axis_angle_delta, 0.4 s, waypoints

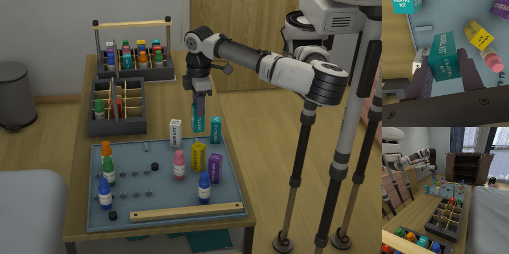R 582 116 180, 0 0 -100, -15 99 0, 33. Base. Camera 747 1297 959, -10 -81 -58, -99 12 0

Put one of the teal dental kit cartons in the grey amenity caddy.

position: 4.9 -5.1 1.2; rotation: 0.00 0.01 -1.00 25.8; gripper: 3.3
base: 0.0 0.0 0.0
